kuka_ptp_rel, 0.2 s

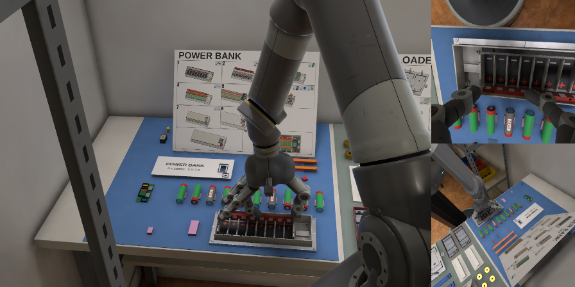R joints 20 38 3 117 -25 34 -55, 486 -164 47, -9 -8 -99, 72 69 -12, 70, tips 0 -48 175, 30 125 157, 0 45 176, -30 124 157. Torso joints 819. Base. Camera -150 449 860, 67 -47 -57, -60 -79 -5

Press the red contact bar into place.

PTP_REL {A1 -0.21, A2 1.70, A3 -0.33, A4 -0.54, A5 0.01, A6 -1.31, A7 0.69}
GRIP(70.9)
